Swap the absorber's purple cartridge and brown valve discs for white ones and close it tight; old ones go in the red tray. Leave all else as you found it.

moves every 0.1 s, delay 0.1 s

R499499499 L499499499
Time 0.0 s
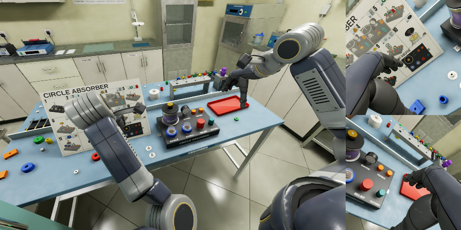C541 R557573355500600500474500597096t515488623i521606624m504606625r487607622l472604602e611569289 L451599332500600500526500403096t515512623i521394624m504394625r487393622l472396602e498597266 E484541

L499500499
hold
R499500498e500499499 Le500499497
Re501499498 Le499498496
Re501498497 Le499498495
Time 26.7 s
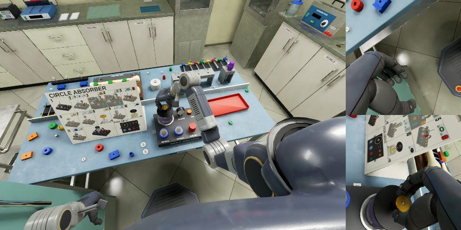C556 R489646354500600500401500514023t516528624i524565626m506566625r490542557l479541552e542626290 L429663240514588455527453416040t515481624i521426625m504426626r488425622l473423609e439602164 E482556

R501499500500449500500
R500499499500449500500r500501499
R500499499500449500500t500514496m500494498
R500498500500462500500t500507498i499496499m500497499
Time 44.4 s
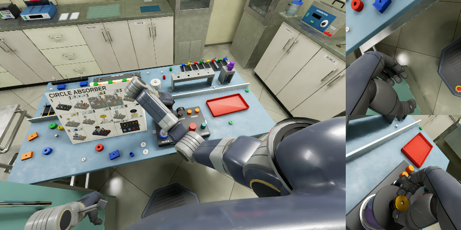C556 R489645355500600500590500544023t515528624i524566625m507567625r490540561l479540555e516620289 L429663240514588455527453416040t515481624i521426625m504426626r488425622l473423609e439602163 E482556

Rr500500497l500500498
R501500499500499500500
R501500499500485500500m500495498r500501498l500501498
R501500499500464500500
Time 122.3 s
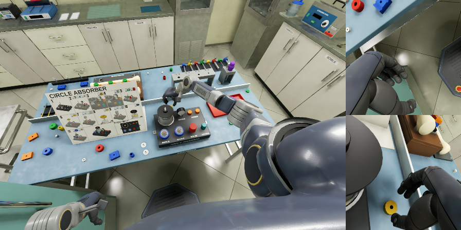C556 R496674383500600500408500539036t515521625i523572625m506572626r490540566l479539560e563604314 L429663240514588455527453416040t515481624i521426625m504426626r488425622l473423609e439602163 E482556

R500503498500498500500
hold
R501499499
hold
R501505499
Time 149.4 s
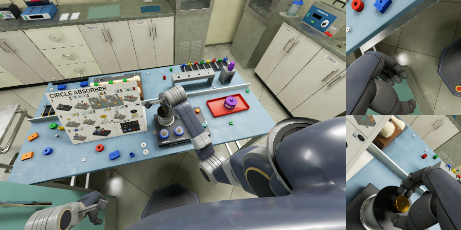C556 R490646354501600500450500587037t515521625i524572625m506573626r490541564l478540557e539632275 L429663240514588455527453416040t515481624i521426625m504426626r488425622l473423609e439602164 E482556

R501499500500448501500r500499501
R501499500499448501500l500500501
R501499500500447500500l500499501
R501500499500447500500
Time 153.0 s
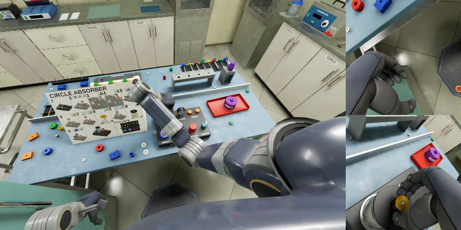C556 R490646354500600500573500568031t514523624i524569625m506569626r490541556l478541551e524626283 L429663240514588455527453416040t515481624i521426625m504426626r488425622l473423609e439602163 E482556

R502499498500449500500i499503500m500503500r500499507l501498505
R502500499500449500500
R501500499500449500500t501500500m500499500r500500504l500500502
R501500499501448500500l500500502
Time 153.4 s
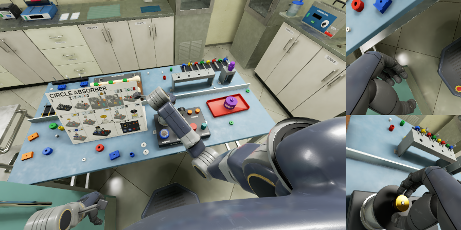C556 R489646354500600499506501600037t514521624i524573625m506574626r490540563l479539556e535631275 L429663240514588455527453416040t515481624i521426625m504426626r488425622l473423609e439602164 E482556

R501499500501448500500r500500502
R501499500500449500500l500500502
R502500500500449500500
R502500500500448501500r500500501l500500502
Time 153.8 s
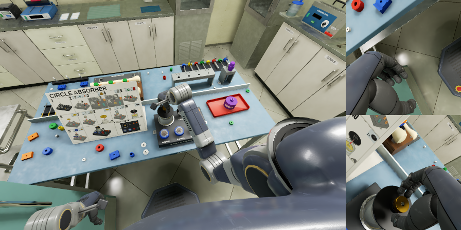C556 R490646354501600500434501576037t515521624i523573625m506573625r490540565l478539558e539631277 L429663240514588455527453416040t515481624i521426625m504426626r488425622l473423609e439602164 E482556

R501500499500448501500
R501499499500448500500
R501499499500448500500
R500499499500448500500
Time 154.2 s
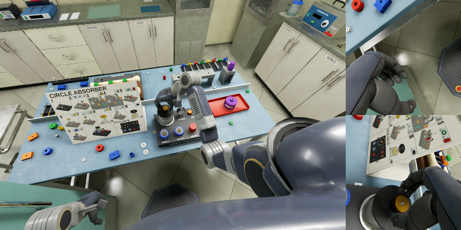C556 R490646354500600500400500508037t515521624i523573625m506573625r490540566l478539560e539625293 L429663240514588455527453416040t515481624i521426625m504426626r488425622l473423609e439602163 E482556

R500499499500448500500
R501499500500461500500t500504500i500495500m500495500
R501499499500483500500
Rt500504500i500495500m500495500
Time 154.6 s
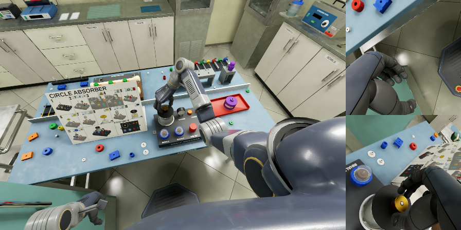C556 R490646354500600500415500447032t515523624i523570626m506570625r490540566l478539560e538616305 L429663240514588455527453416040t515481624i521426625m504426626r488425622l473423609e439602163 E482556

R501499498500502500500t500504500i500495500m500495500
R501499499500514500500i500495500m500495500
R501500500500533500500t500499500i500494500m500495500
R501500499500546500500t501504499i500498499m500498499l501500499
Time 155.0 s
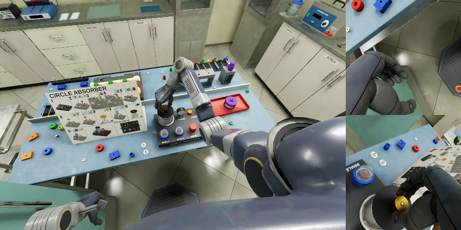C556 R490646354500600500409500459025t515525624i524565626m506565626r490540566l478539560e539620300 L429663240514588455527453416040t515481624i521426625m504426626r488425622l473423609e439602163 E482556

R501500499500550500500t501511497i499496498m500496498r500500498l501501498
R501500499501550500500t502518495i499493497m500494496r500500497l501500497
R501500499501550500500m500493497r500500497l501500497
R500500499500551500500i499492498m500492497r500500497
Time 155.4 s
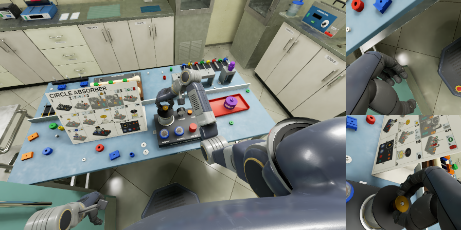C556 R490646354500600500405500532023t514527624i524565625m506565625r490540564l479539557e540629283 L429663240514588455527453416040t515481624i521426625m504426626r488425622l473423609e439602163 E482556

R500499499500551500500r500500497l500500498
R500499499500550500500r500500497l500500498
R500500499500550500500t503515496r500500497l500500498
R500500499500550500500
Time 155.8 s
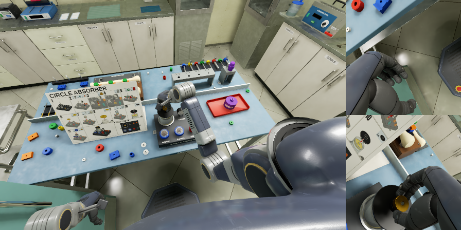C556 R490646354500600500453501589022t515528624i524564625m506565625r491540560l479539555e539632274 L429663240514588455527453416040t515481624i521426625m504426626r488425622l473423609e439602164 E482556

R500500499500551500500r499501497l500501498
R499500499500551500500
R499500499500551500500
R499500499500551499500t502516496r500501499l500501499
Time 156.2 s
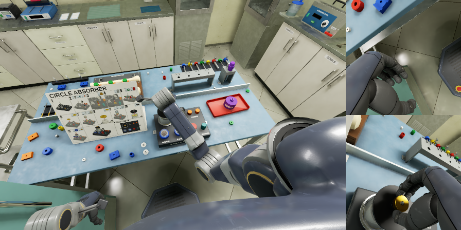C556 R490646354499600500527500596022t515527624i524564625m506565625r490540557l479540552e530629278 L429663240514588455527453416040t515481624i521426625m504426626r488425622l473423609e439602164 E482556

R499500499499551499500
R500499499499540500500t501508498i499496499m500496499
R500499499499520500500t501500500i500499500m500499500r500499500l500499501
R500499499499507500500t501498500i500501500m500501500
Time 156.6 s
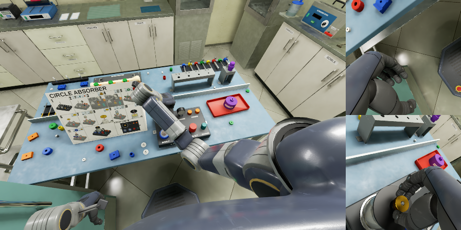C556 R490646354500600501579500561023t514527624i524565625m506566625r490541557l478541552e520624285 L429663240514588455527453416040t515481624i521426625m504426626r488425622l473423609e439602163 E482556

R500500499499503500500t501497500i500503500m500502500
R500500499499490500500t501497500i500504500m500503500
R500500499499468500500t500496500i500506500m500505499r500500502l501500502
R501500498500453500500t500498500m500505499r500500504
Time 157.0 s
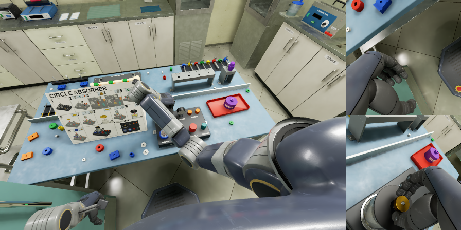C556 R490646354500600500573500568030t515524624i525568626m506569626r490540557l478540553e524626283 L429663240514588455527453416040t515481624i521426625m504426626r488425622l473423609e439602163 E482556

R502500498500449500500i499503500r500499504l501499505
R502499499500449500500t500499501m500501501r500501504
R502499499500448500500r500501503l500500504
R501500499500448500500m500499500r500501503l500500502
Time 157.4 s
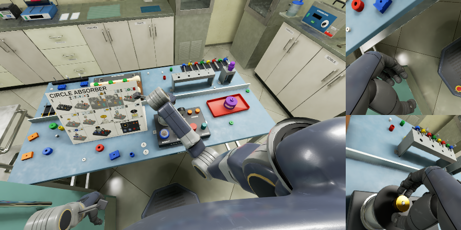C556 R489646354500600500505500600037t515521624i524572626m507573625r490540563l479539557e535631275 L429663240514588455527453416040t515481624i521426625m504426626r488425622l473423609e439602164 E482556

R501500499500448500500r500500502
R501500500501448500500r500500502l500500501
R502500500501449501500
R502499500500449501500
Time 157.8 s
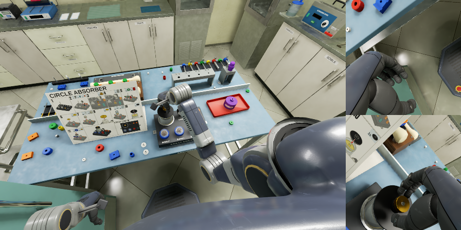C556 R490647354500600500434500575036t515521625i524572626m506572625r490540565l478539559e540631277 L429663240514588455527453416040t515481624i521426625m504426626r488425622l473423609e439602164 E482556

R501499499499448500500
R501500499500447500500
R501500500500448500500
R501499500500448500500
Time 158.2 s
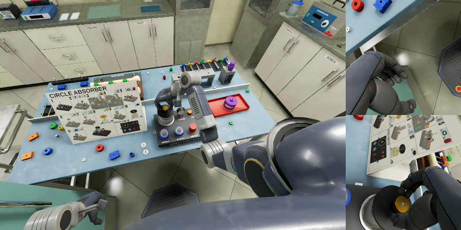C556 R490647354500600500400500507036t515521625i524572626m507572625r490540566l478539560e540625293 L429663240514588455527453416040t515481624i521426625m504426626r488425622l473423609e439602163 E482556

R500499499500448500500
R501499499500461500500t500507500i500495500m500495500
R501499499500482500500
Rt500507499i500494500m500495500
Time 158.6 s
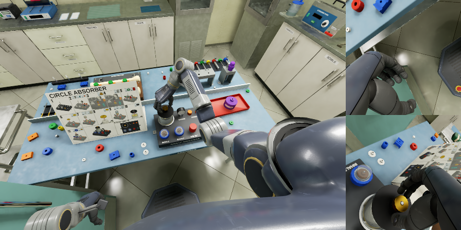C556 R490646354500600500416500446030t515524625i524570626m507570625r490540566l478539560e538616305 L429663240514588455527453416040t515481624i521426625m504426626r488425622l473423609e439602163 E482556

R501499498500501500500t500501499i500494500m500495500
Ri500494499m500495500
Rt501504499i500498499m500499499
Rt502512498i499496499m500498499r500500499l501500498
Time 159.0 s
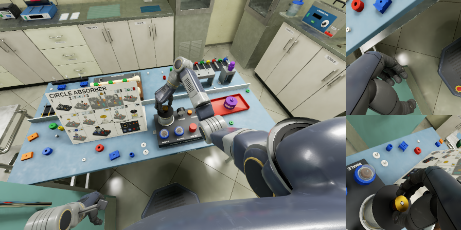C556 R490646354500600500416500446025t514525624i524565626m507565626r490540566l478539560e538616305 L429663240514588455527453416040t515481624i521426625m504426626r488425622l473423609e439602163 E482556

R501500499500511500500t502518496i499494498m499495498r500500497
R501499499500531500500t502519495i499492498m499493498l501500497
R500499498500546500500i499491497m500492497r500500497
R500499498501551500500t503518495r500500497l500500498
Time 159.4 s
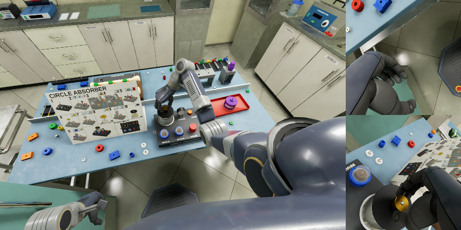C556 R490646354500600500404500473023t514528624i524566625m506565625r490540563l479539557e539622296 L429663239514588455527453416040t515481624i521426625m504426626r488425622l473423609e439602163 E482556

R500499498501551500500r500500497l500500498
R500499498500550501500r500500497l500500498
R500500499500550501500r500500497l501501498
R500500498500550500500
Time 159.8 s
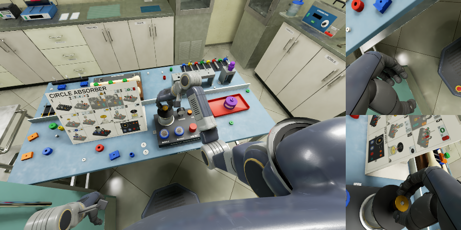C556 R490646354500600500412500548023t513528624i524565625m507565625r491540559l479539554e540630279 L429663240514588455527453416040t515481624i521426625m504426626r488425622l473423609e439602163 E482556

R499499498500550499500t504518495i498491498r499501498l500501498
R499499499500551499500
R499499499501551500500
R499499499501550500500m499492497r500501499l500501499
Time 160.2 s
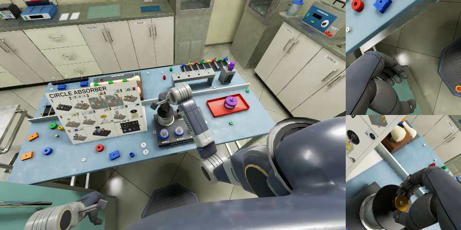C556 R490646354500600499469501595023t514528624i524566626m507566625r490541557l479541552e538632274 L429663240514588455527453416040t515481624i521426625m504426626r488425622l473423609e439602164 E482556

R499499499500550499500
R499499500500551499500
R499499500500551499500r500501499
R499499500500551499500
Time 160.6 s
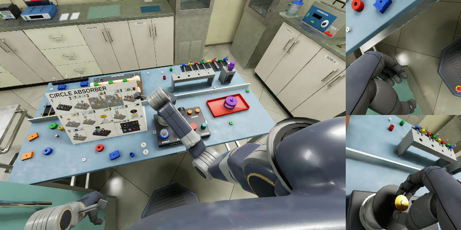C556 R490647354499600500543500590023t514528624i524566626m506565625r490542556l478542551e528628281 L429663240514588455527453416040t515481624i521426625m504426626r488425622l473423609e439602164 E482556

R499499500500540499500t502509498i499495499m500496499
R500499500500521499500t501500500i501500500m500499500r500499500
R500499499500507500500t500498500i500502500m500501500
R500499499499502500500t501498500i500503500m500503500
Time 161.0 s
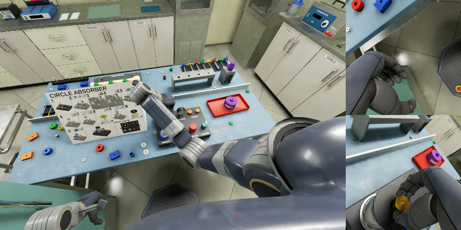C556 R490646354500600501579500561025t513526625i524566626m506566625r490542556l478542551e520624285 L429663240514588455527453416040t515481624i521426625m504426626r488425622l473423609e439602164 E482556

R500499499499490500500t501497500i499504500m500504500
R500499499500469500500t501495500i500505500m500506500r500499502l500499501
R502500499500454500500m500504500r500499506l500500503
R502499498500449500500m500502500l500499503
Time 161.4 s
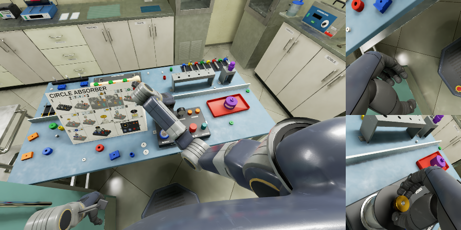C556 R490646354500600500558500581035t514522625i524572626m506572625r490541557l478541552e528628281 L429663240514588455527453416040t515481624i521426625m504426626r488425622l473423609e439602163 E482556

R502499499500449500500l501497504
R501500499500449500500r500500502l501498504
R501500500501449500500r500500502l501499503
R501500500501449500500r500500502
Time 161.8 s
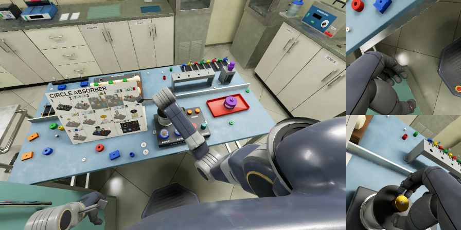C556 R490646354500600499485501599037t515521624i524573626m506573625r490540563l479539557e537632274 L429663240514588455527453416040t515481624i521426625m504426626r488425622l473423609e439602164 E482556

R501500499500449500500t500501500r500500502l500500502
R501500499500449500500r500500502
R502499500500449501500
R502499500500449501500
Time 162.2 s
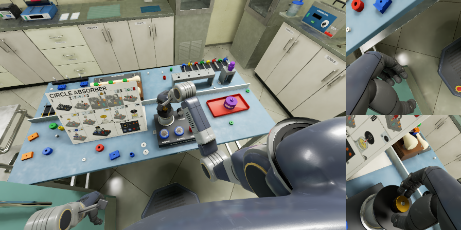C556 R490646354501600500421500561037t515521624i524573626m506573625r490540565l479539559e540630280 L429663240514588455527453416040t515481624i521426625m504426626r488425622l473423609e439602164 E482556

R501499499500449500500
R500500499500448500500
R501500499500448500500
R501499499500449500500
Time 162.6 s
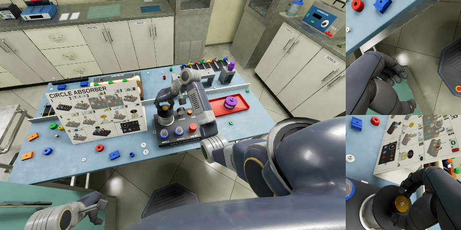C556 R490647354500600500401500489037t515521624i524573626m506573625r490540566l479539559e539622297 L429663240514588455527453416040t515481624i521426625m504426626r488425622l473423609e439602163 E482556

R501498500500462500500t500505500i500493500m500495500
R501499499500483500500
R501500498500497500500t500505500i500493500m500495500
R501499498500502500500t500505500i500493500m500495500
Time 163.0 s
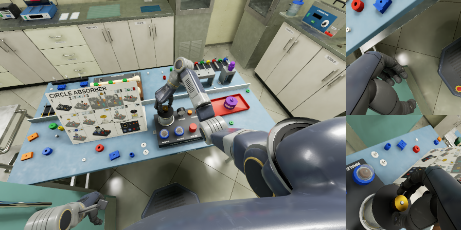C556 R490647354500600500415500447027t515525625i524567626m506568625r490540566l479539559e539616304 L429663239514588455527453416040t515481624i521426625m504426626r488425622l473423609e439602163 E482556

R500499499500514500500t501500500i500498500m500495500
R500500500500532500500t501503499i499496499m500498499
R501500499500545500500t501511497i499494498m500497498r500500499l500501499
R501499499500550500500t502517495i499491497m500495497r500500497l501500497
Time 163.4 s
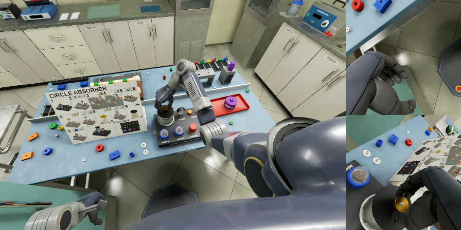C556 R490646354500600500403500477024t515526625i524565626m506565625r490540566l479539559e540623295 L429663240514588455527453416040t515481624i521426625m504426626r488425622l473423609e439602163 E482556

R501499499500550500500t502518495i498490497m500493497l501500497
R500499499501550500500r500500497l501500497
R500499499501550500500i498489497r500500497l501500498
R500499499500550500500r500500497l500500498
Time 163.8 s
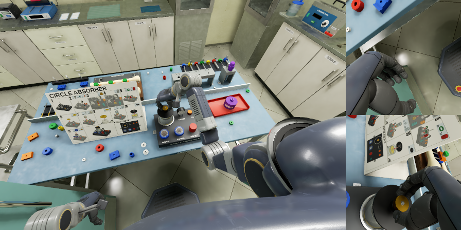C556 R490647354500600500413500550022t514528624i524564626m506565625r490540562l479539556e540631279 L429663240514588455527453416040t515481624i521426625m504426626r488425622l473423609e439602163 E482556

R500499499500550500500r500500497l500500498
R500499499500550500500
R500499499500550500500t505517496r500501497l500501498
R500500499500550500500
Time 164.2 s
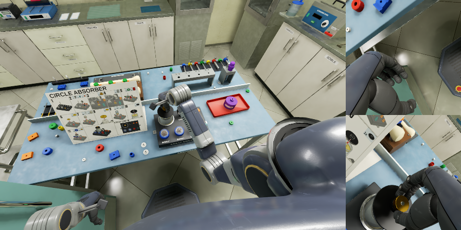C556 R490647354500600500471500596022t513528624i525564626m506565625r491540559l479539553e538632274 L429663240514588455527453416040t515481624i521426625m504426626r488425622l473423609e439602164 E482556

R500499499500550500500
R500499499500550500500t505517495r499501499l500501499
R500500499500551499500
R501500499499551499500
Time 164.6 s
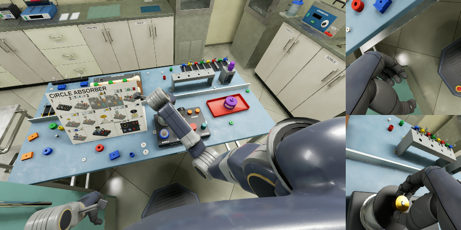C556 R490647354499600501543500590022t512528624i525564626m506566625r490541557l479541552e527628281 L429663240514588455527453416040t515481624i521426625m504426626r488425622l473423609e439602164 E482556

R501499499499540500500t504509498i499495499m500496499
R501499499499521500500t502500500i500501500m500499500r501500500
R502499498499508500500t503498500i500502500m500500499
R503500497499503500500t500497500i500504500m500501499
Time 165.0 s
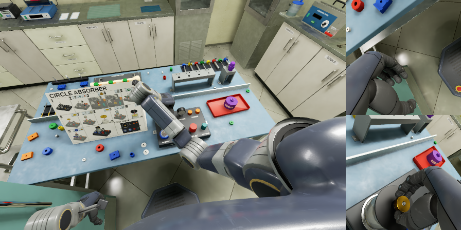C556 R490646354500600501579500561024t512527624i525564626m507568626r490542557l478541551e520623285 L429663240514588455527453416040t515481624i521426625m504426626r488425622l473423609e439602163 E482556

R502500498500490500500t500496500i499504500m500502499
R500500499500469500500t500494500i499509499m500506500r499499502l500499502
R501500499500454500500t502496500i499506499l501497503
R502499499500448500500m500502500r499499506l500499505
